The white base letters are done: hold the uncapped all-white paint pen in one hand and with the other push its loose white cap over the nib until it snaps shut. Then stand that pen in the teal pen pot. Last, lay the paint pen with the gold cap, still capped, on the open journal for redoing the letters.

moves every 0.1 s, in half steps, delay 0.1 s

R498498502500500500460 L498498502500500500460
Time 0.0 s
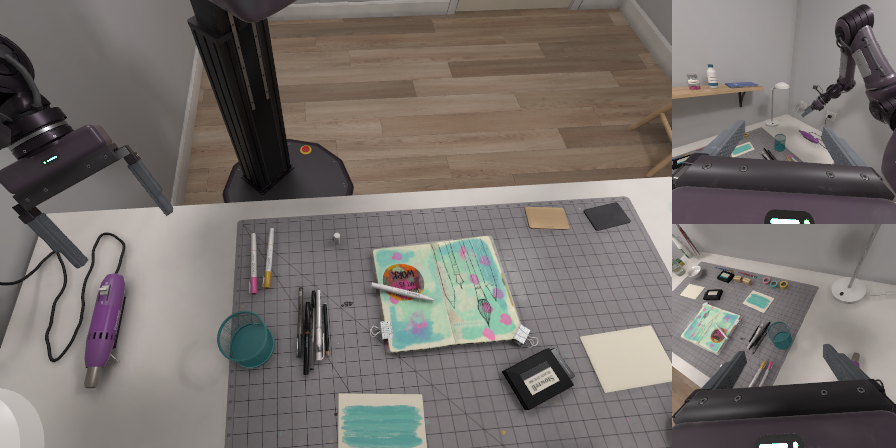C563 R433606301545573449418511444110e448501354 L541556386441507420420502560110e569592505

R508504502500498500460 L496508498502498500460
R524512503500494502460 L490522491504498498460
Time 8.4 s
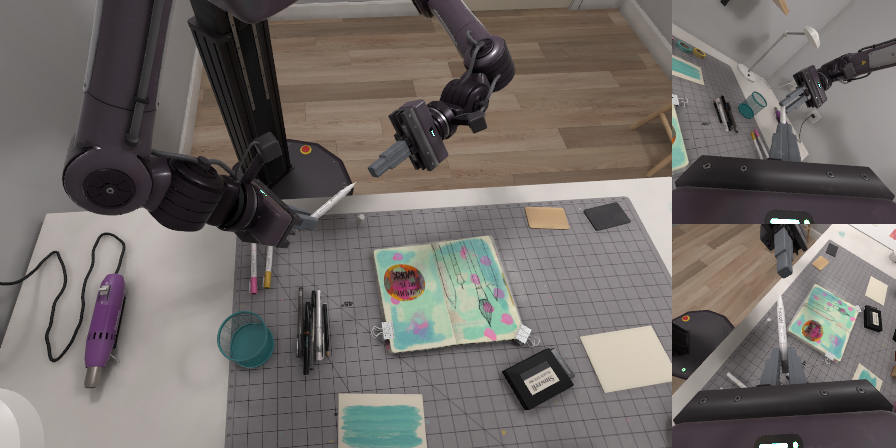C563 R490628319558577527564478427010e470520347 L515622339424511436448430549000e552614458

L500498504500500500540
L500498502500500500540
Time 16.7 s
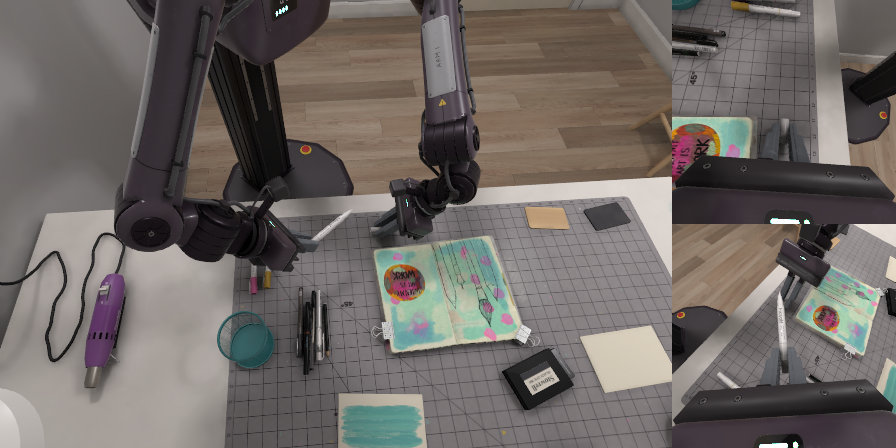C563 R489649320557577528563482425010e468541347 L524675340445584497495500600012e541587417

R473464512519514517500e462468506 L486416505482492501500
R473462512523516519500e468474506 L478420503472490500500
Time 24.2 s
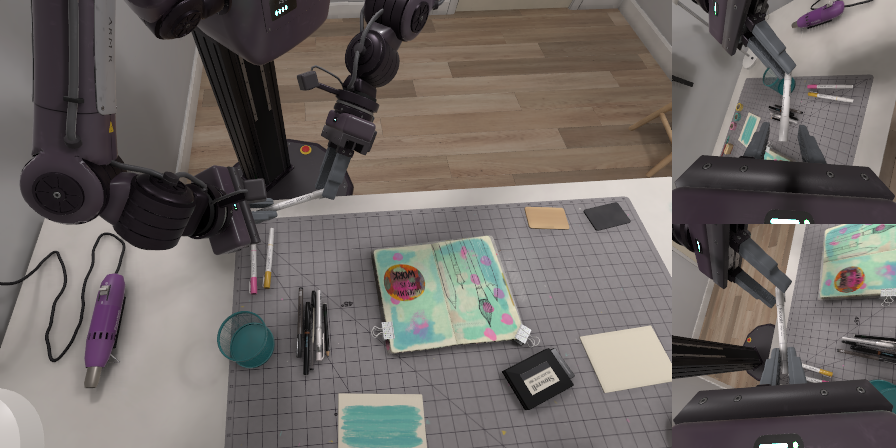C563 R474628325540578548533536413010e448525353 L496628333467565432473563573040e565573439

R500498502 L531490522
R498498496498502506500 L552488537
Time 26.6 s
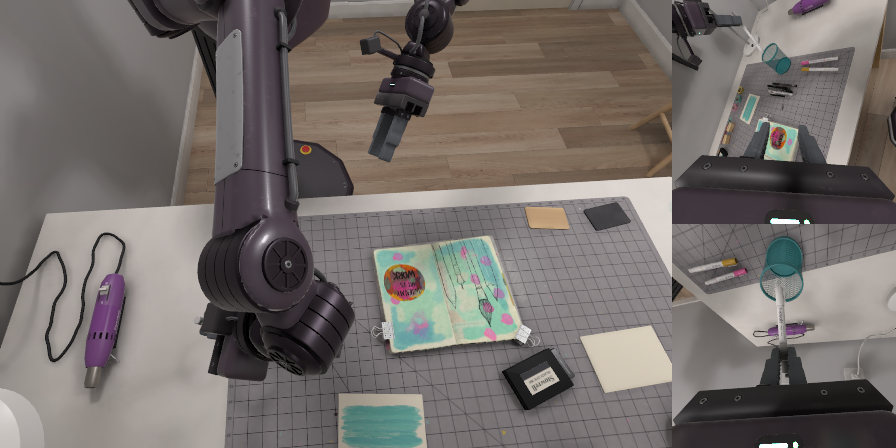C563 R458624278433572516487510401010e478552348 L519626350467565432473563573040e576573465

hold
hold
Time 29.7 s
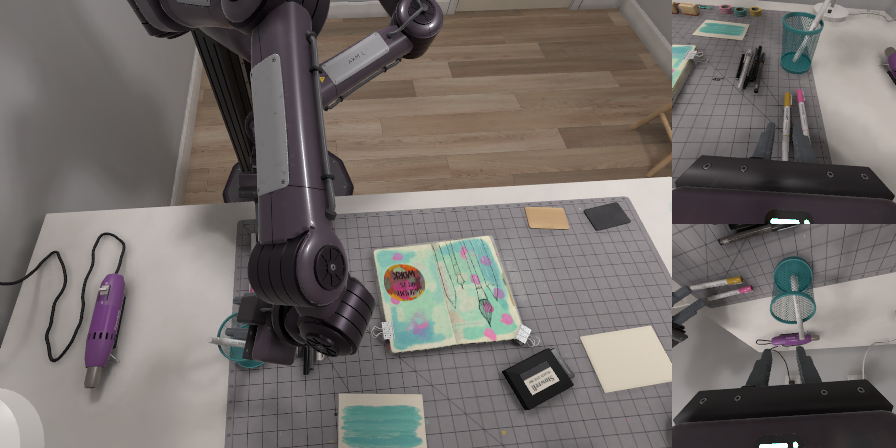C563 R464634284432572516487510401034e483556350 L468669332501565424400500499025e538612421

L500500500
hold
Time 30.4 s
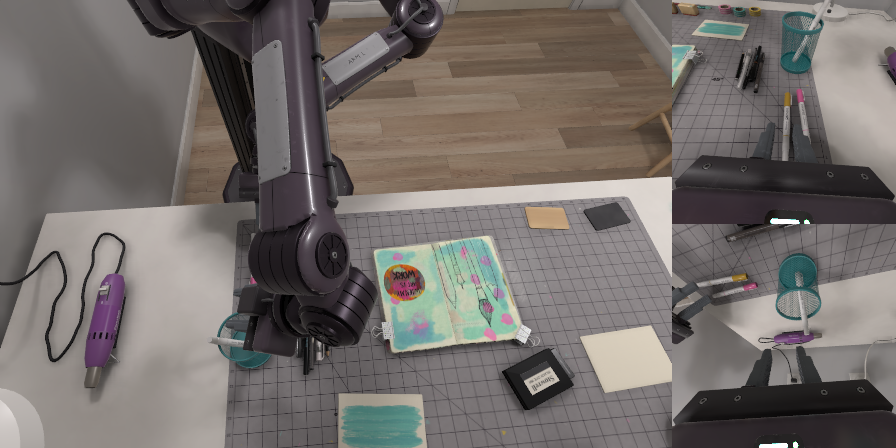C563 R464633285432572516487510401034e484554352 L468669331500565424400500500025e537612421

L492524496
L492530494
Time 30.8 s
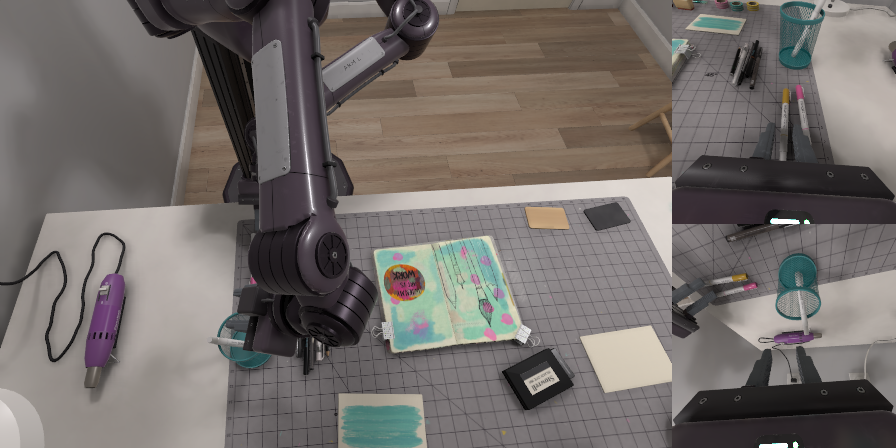C563 R464633285432572516487510401034e484554352 L466674330500565424400500500025e535612420

L498516496e492516504
L502506500
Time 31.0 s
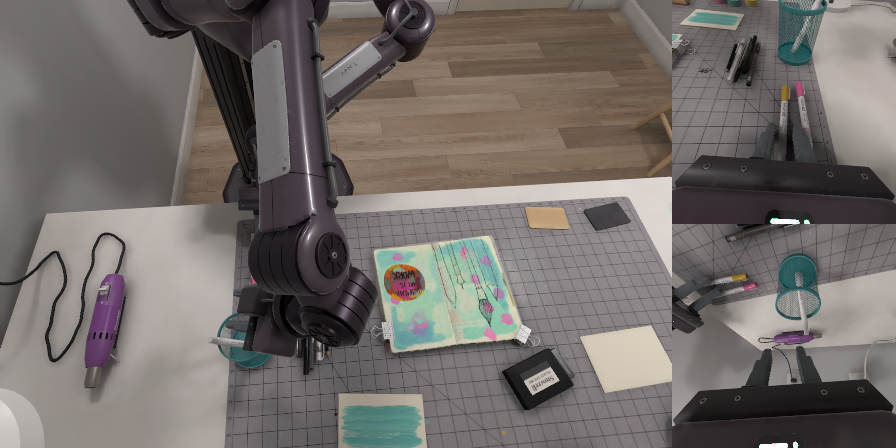C563 R464633285432572516487510401034e484554352 L466677329500565424400500499025e534613420

hold
hold
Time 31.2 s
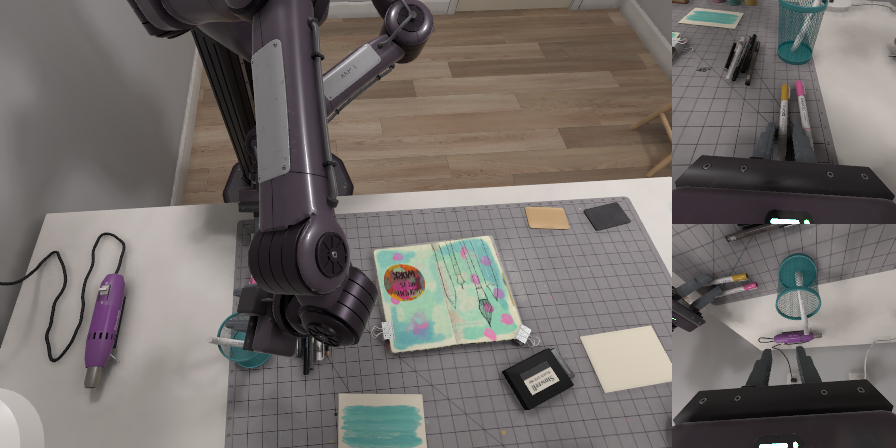C563 R464633285432572516487510401034e484554352 L466678328500565424400500500025e534614420

L502502502500500500475
hold
hold
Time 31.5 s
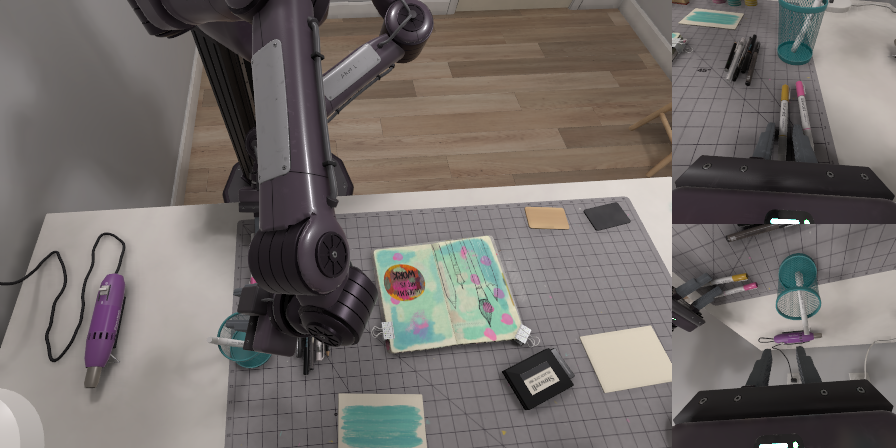C563 R464633285432572516487510401034e484554351 L466678328500565424400500500025e534614420

hold
hold
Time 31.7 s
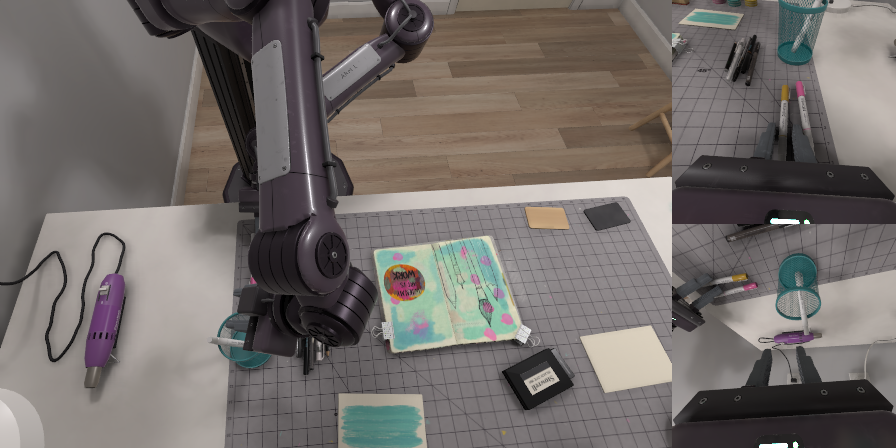C563 R464633285432572516487510401034e484554351 L466678328500565424400500500017e534614420

hold
L502498504
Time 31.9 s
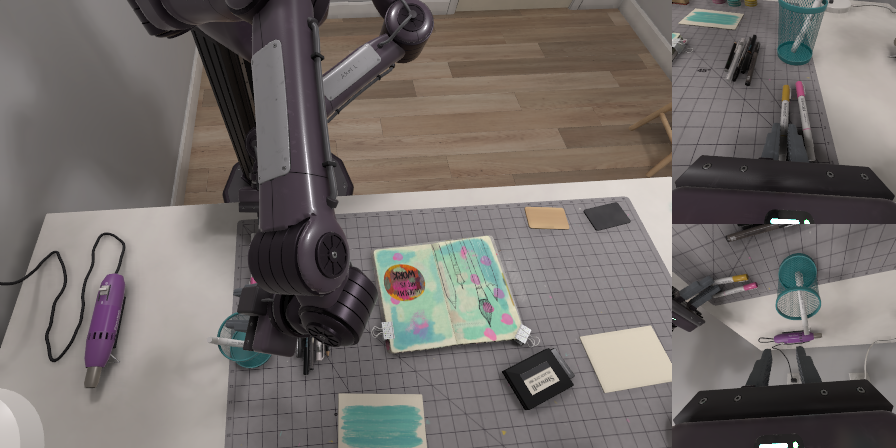C563 R464633285432572516487510401034e484554351 L466678328500565424400500500010e534614420

L502486504
L500470502
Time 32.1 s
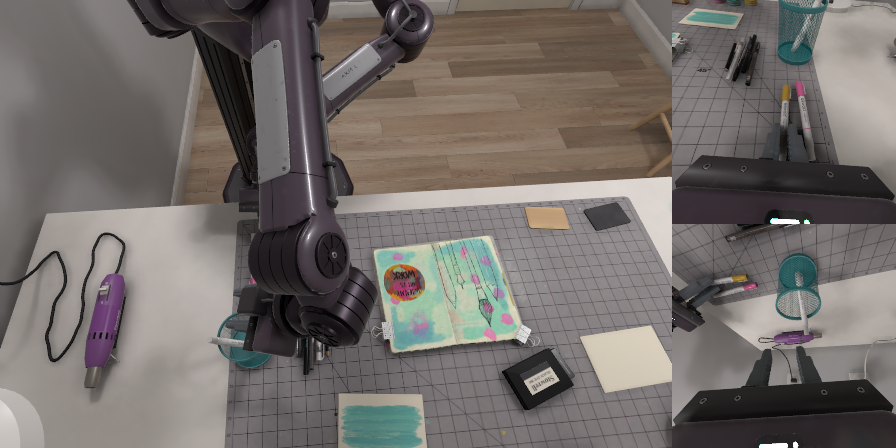C563 R464633285432572516487510401034e484554351 L466677329500565424400500500010e534614420

L498454502
L500452504
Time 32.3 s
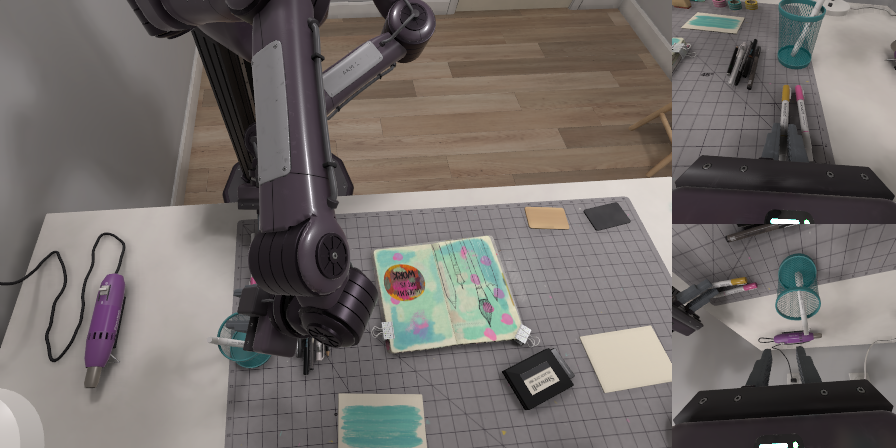C563 R464633285432572516487510401034e484554352 L466672328500565424400500500010e535613420

L502460502
L502476500
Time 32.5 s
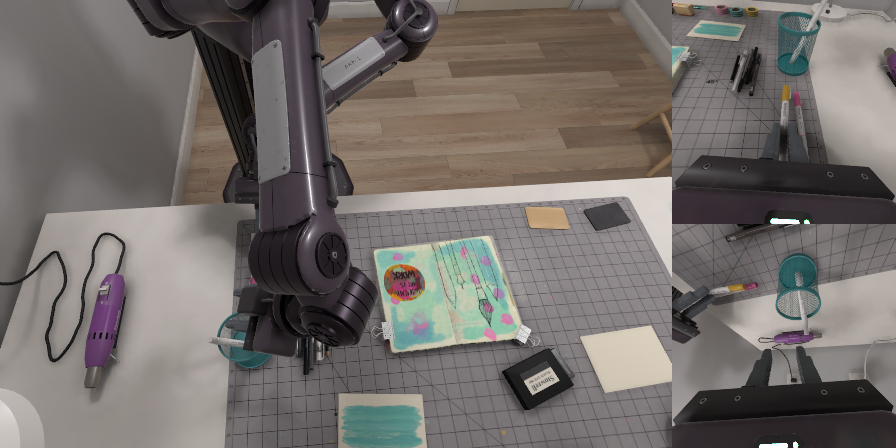C563 R464633285432572516487510401034e484554352 L466668329500565424400500500010e535613420

L500490502
hold
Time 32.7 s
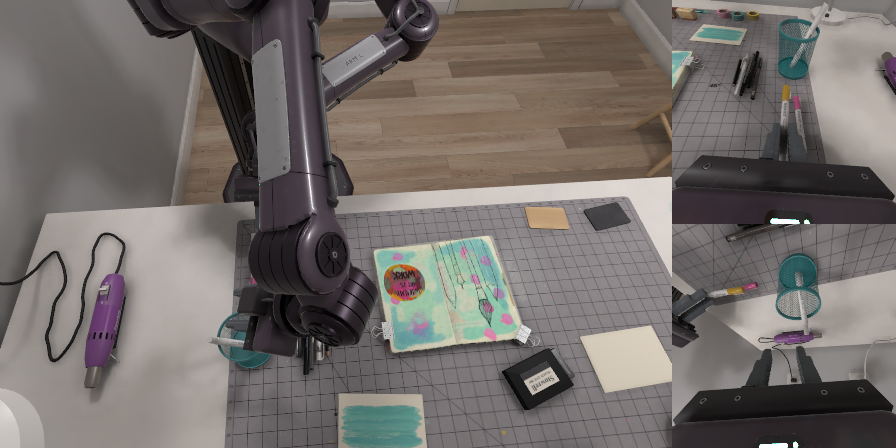C563 R464633285432572516487510401034e484554352 L466667328500565424400500500010e535613420

hold
hold
L512496499500498500500
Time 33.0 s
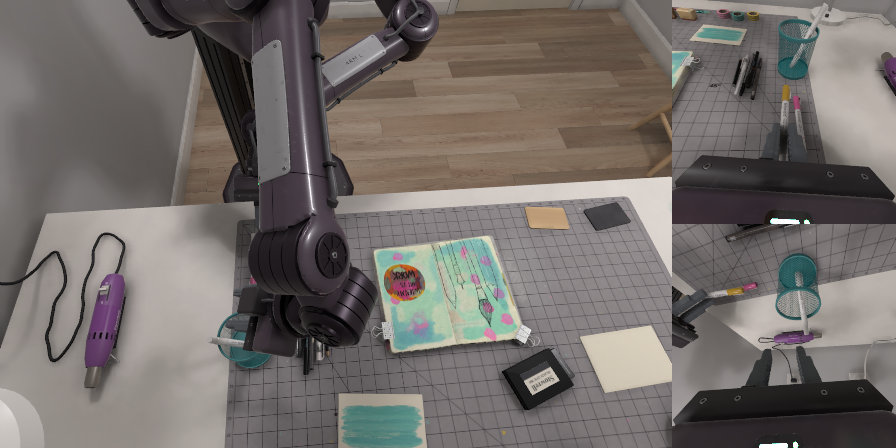C563 R464633285432572516487510401034e484554352 L466667328500565424400500500010e535613420

L530494494
L555490487
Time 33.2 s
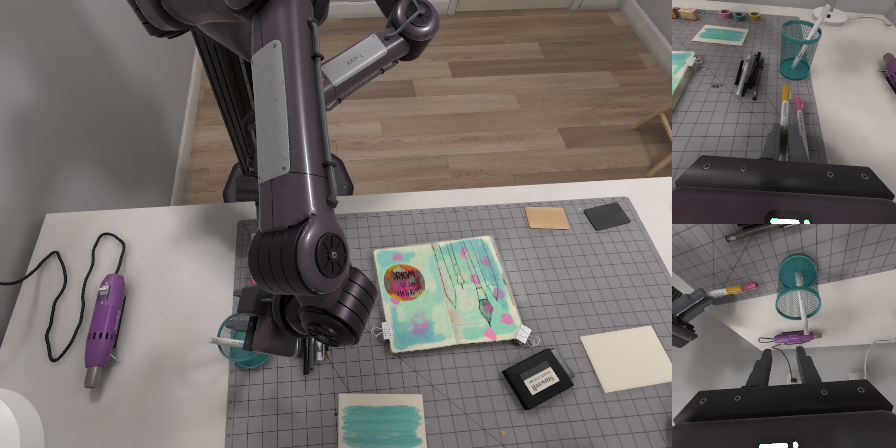C563 R464633285432572516487510401034e484554352 L469666328501565424400500499010e537612421

L573486482500498500500
L585486479
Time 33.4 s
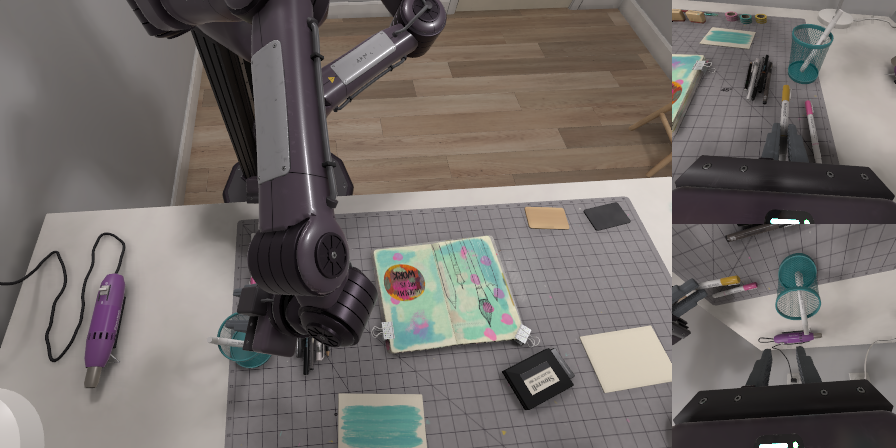C563 R464633285432572516487510401034e484554352 L475665326501565424400500498010e539611422

L591486477500498500500
L593486477
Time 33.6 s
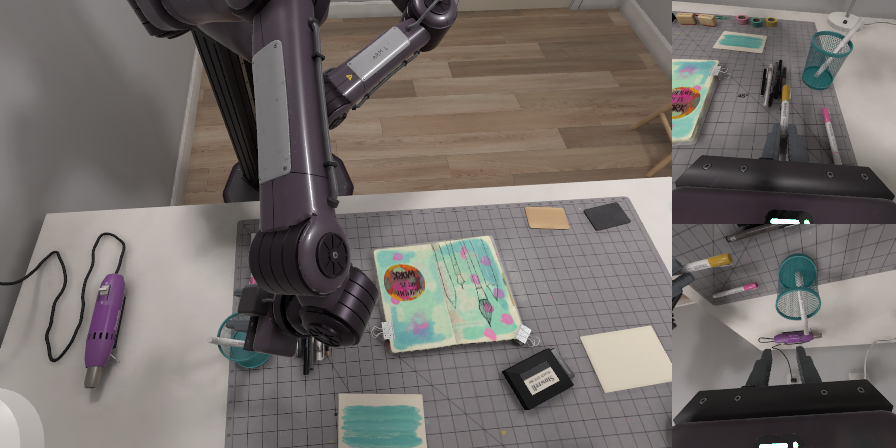C563 R464633285432572516487510401034e484554352 L487664323502566425400500497010e546608425

L593490477500498500500
L596494476
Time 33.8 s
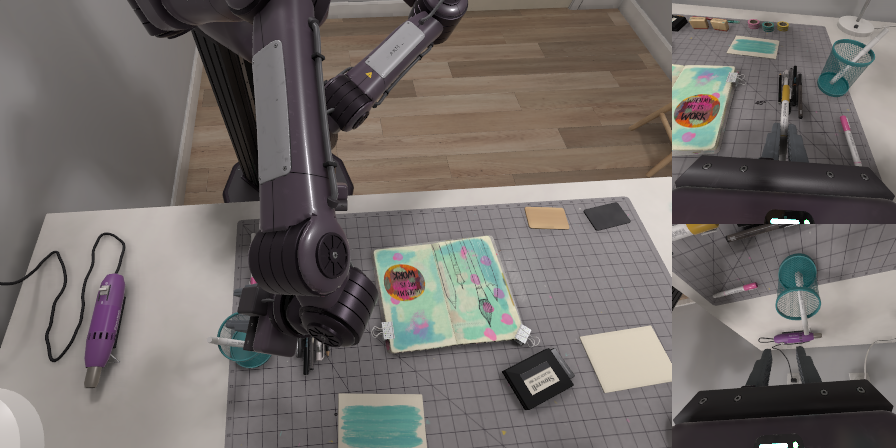C563 R464633285432572516487510401034e484554352 L495663321502566425400500497010e549607426

L596498476500498500500
L593502477498496500500
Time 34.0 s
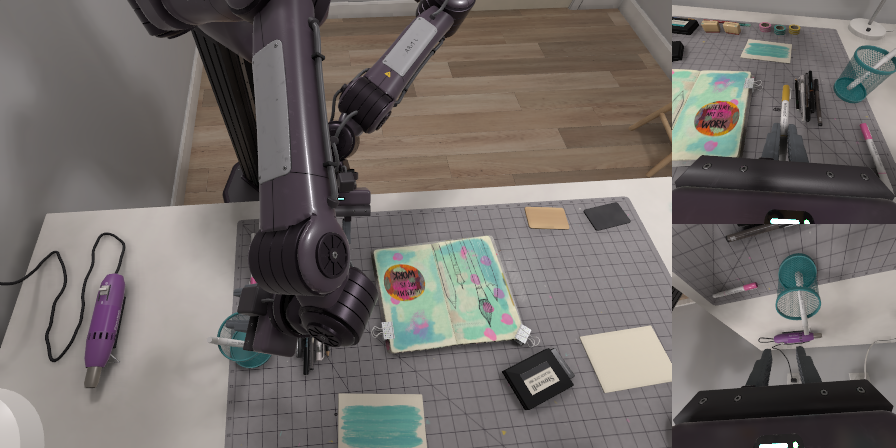C563 R464633285432572516487510401034e484554352 L509663317503566425400500496010e554604430

L593506477
L593510477
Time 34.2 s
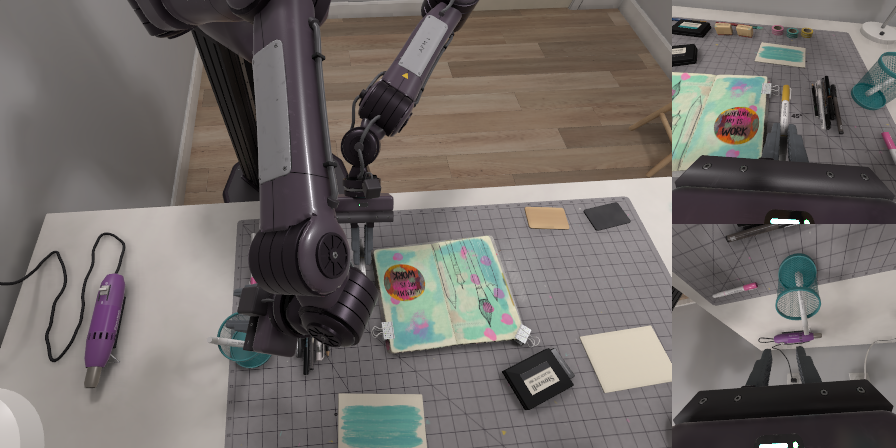C563 R464633285432572516487510401034e484554352 L516663315504565425400500495010e555604431

L593512479500498500500
L581512481500496500500
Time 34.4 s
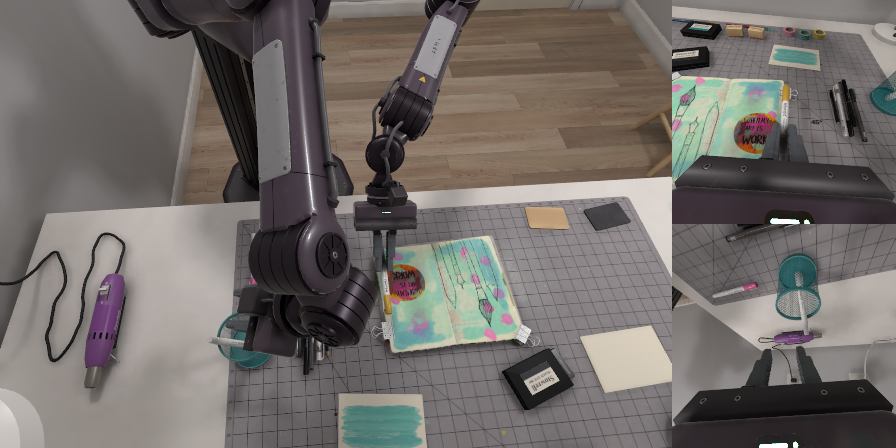C563 R464633285432572516487510401034e484554352 L527665312504565425400500495010e556603432

L569512484
L545520491
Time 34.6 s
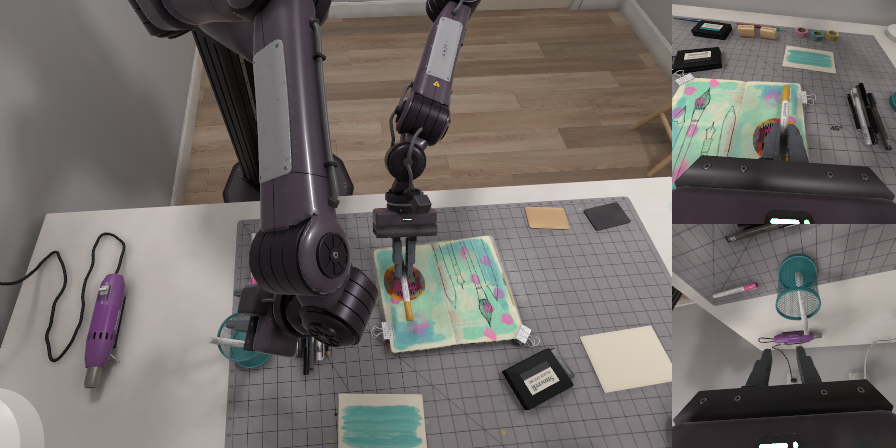C563 R464633285432572516487510401034e484554352 L536666309505566425400500493010e557603432

L524528497
L508530500
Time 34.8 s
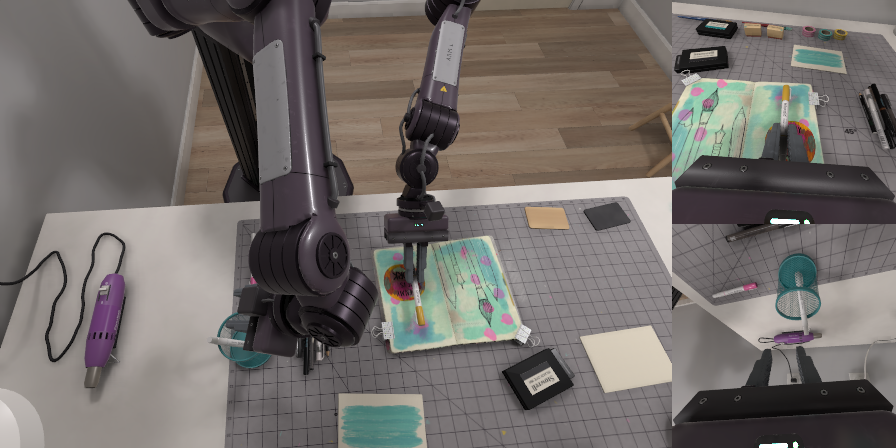C563 R464633285432572516487510401034e484554352 L540669308505566425400500493010e556603432

L502526502
L500516504
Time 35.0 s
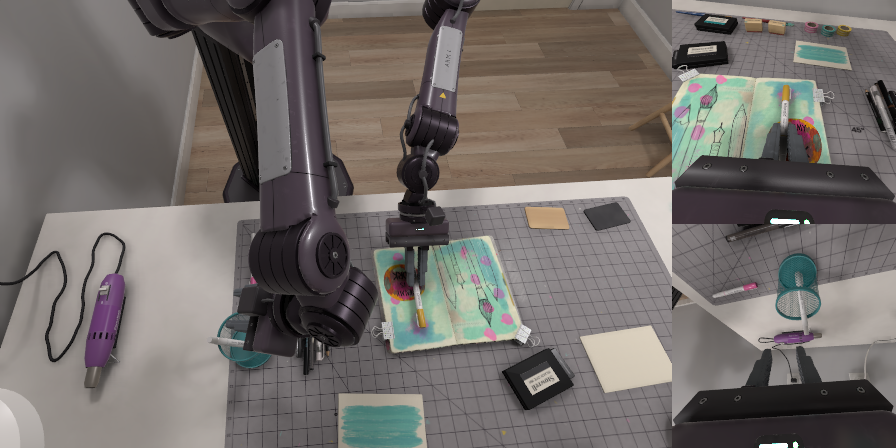C563 R464633285432572516487510401034e484554352 L541673308505566425400500493010e556605432

hold
hold
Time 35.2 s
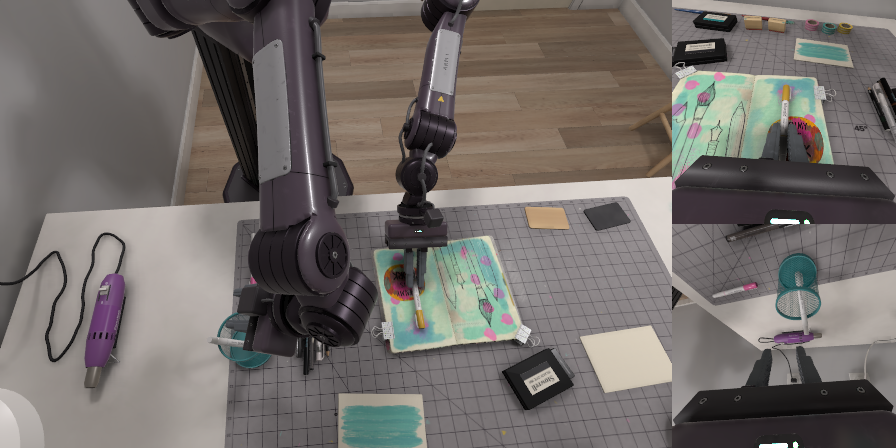C563 R464633285432572516487510401034e484554352 L541674308505565425400500493010e555606432

L500500504500500500524
hold
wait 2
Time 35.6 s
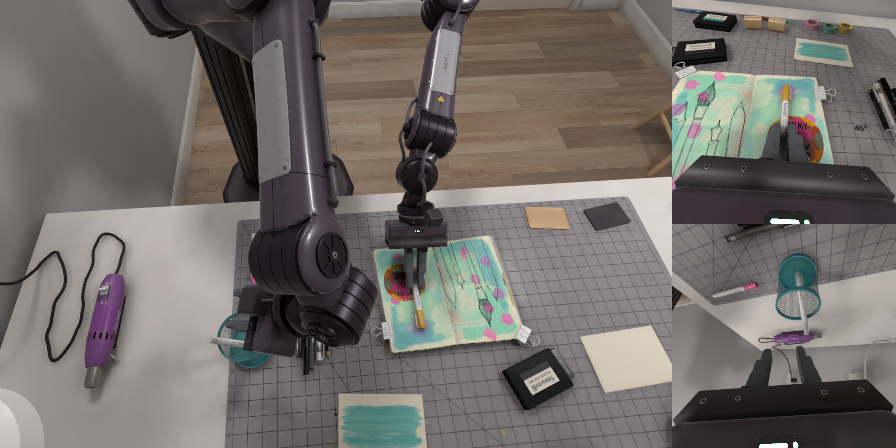C563 R464633285432572516487510401034e484554352 L540674308505565424400500493015e555606432

hold
hold
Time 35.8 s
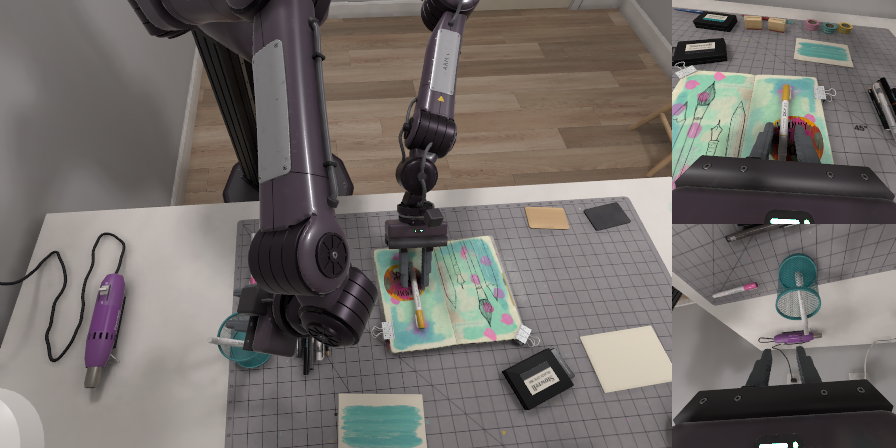C563 R464633285432572516487510401034e484554352 L541674308505565424400500493034e555606432

L500492506
L497478512
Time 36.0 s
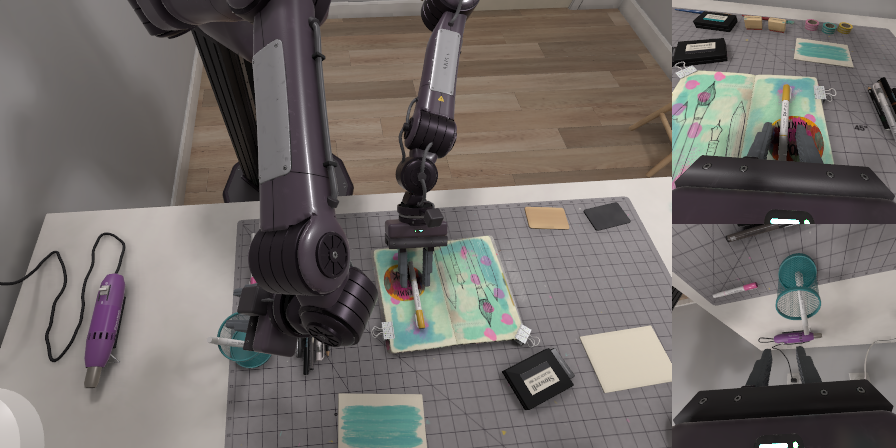C563 R464633285432572516487510401034e484554352 L541674308505565425400500493034e555606432

L496458526
L493440546
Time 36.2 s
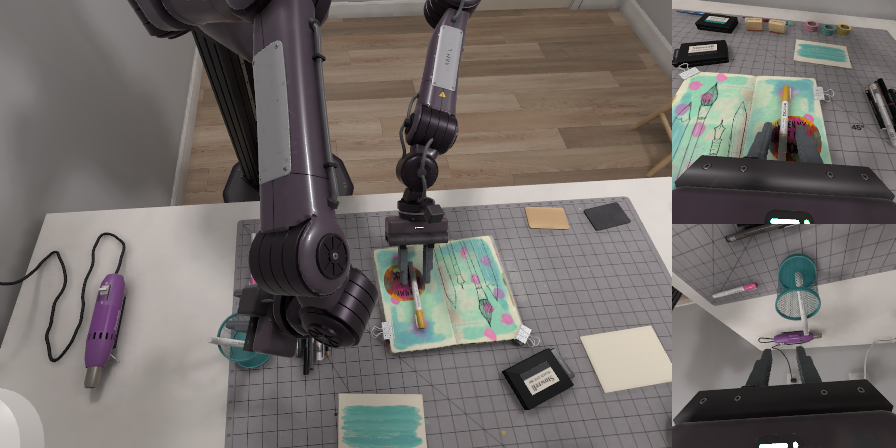C563 R464633285432572517487510401034e484554352 L540669311505565425400500493034e558604434

L492432560
L490436568
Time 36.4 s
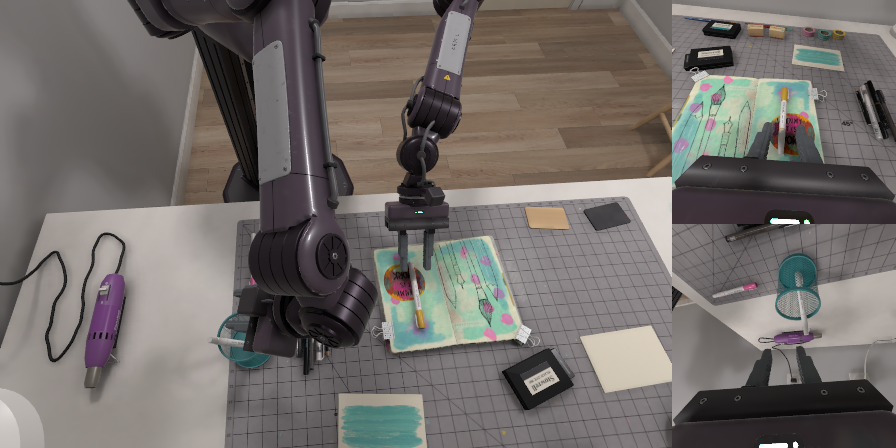C563 R464633285432572516487510401034e484554352 L539662317505565424400500493034e563601440

L490448562
L491464546
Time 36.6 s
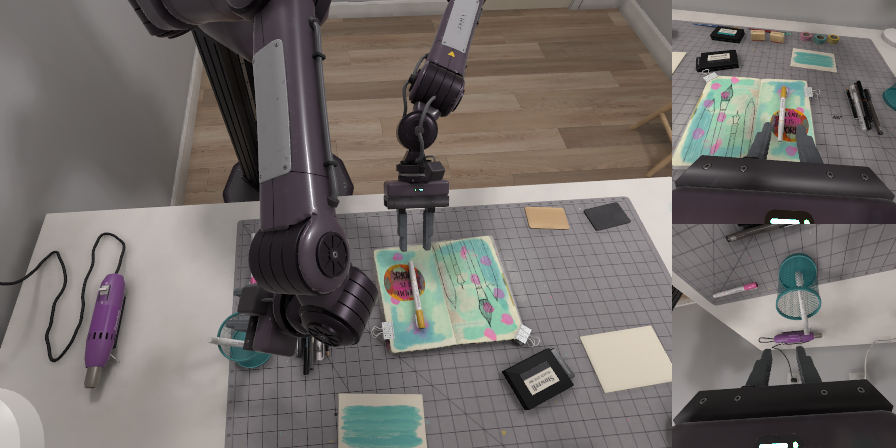C563 R464633285432572516487510401034e484554352 L538656324505565424400500493034e568599445

L494478528
hold
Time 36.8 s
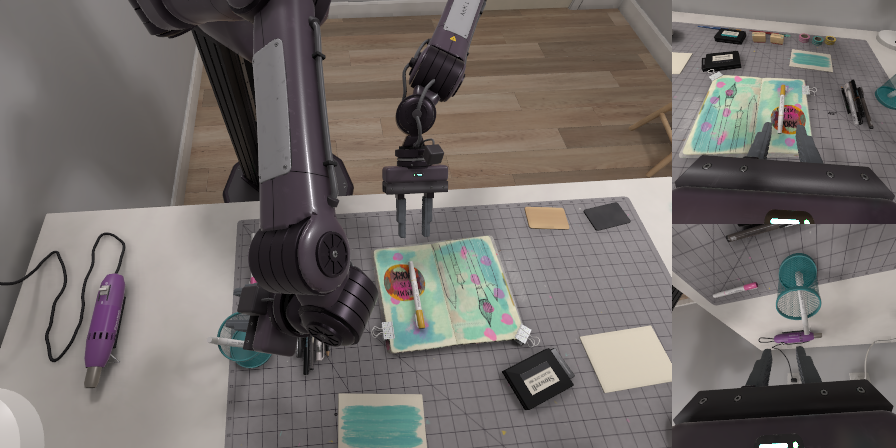C563 R464633285432572516487510401034e484554351 L538654327505565424400500493034e569598447

hold
hold
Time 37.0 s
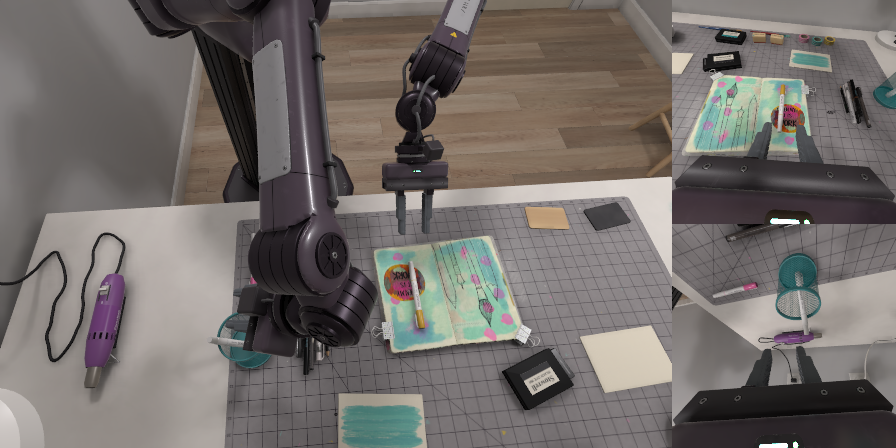C563 R464633285432572516487510401034e484554351 L538654327505565425400500493034e569598447

hold
hold
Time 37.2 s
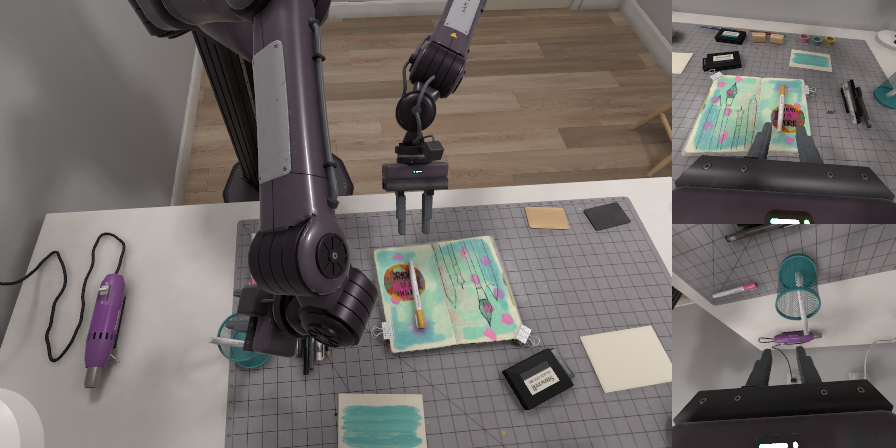C563 R464633285432572516487510401034e484554351 L538654327505565425400500493034e569598447

hold
hold
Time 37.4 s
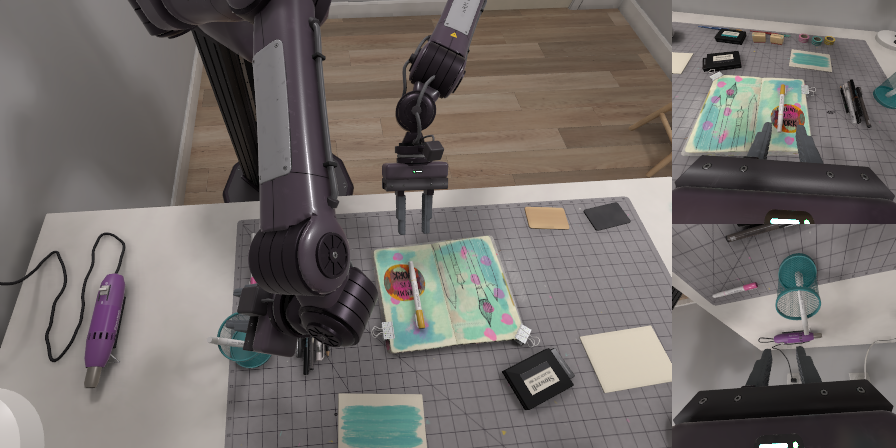C563 R464633285432572516487510401034e484554351 L538654327505565425400500493034e569598447

hold
hold
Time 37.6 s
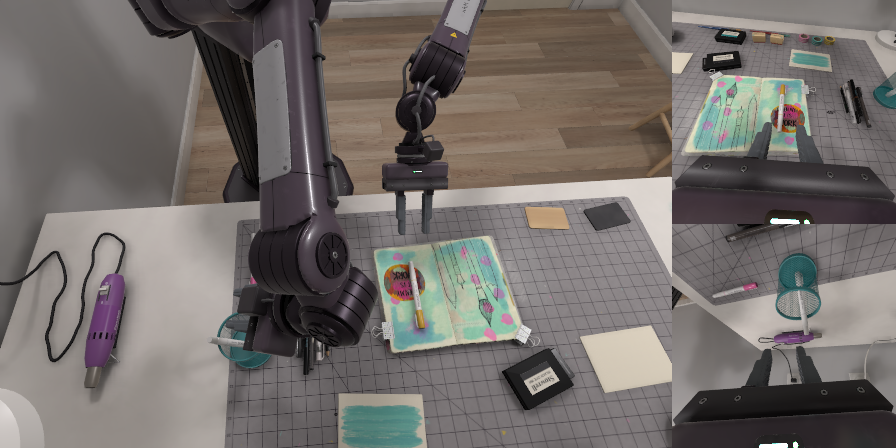C563 R464633285432572516487510401034e484554351 L538654327505565425400500493034e569598447

hold
hold
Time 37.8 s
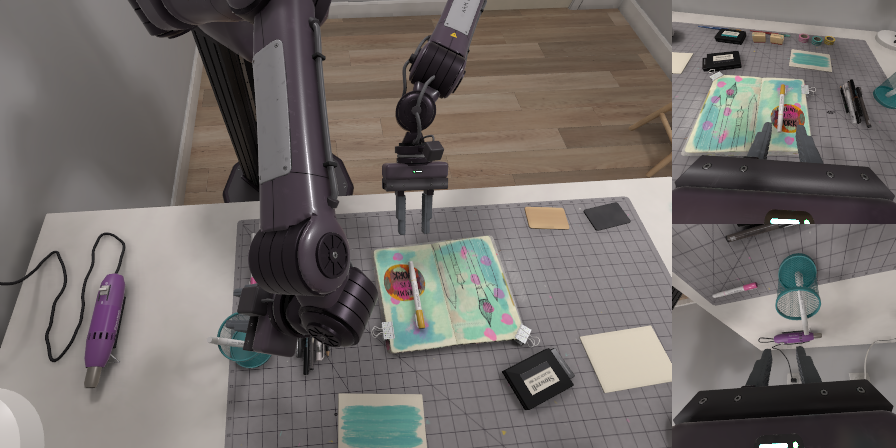C563 R464633285432572516487510401034e484554351 L538654327505565425400500493034e569598447

done
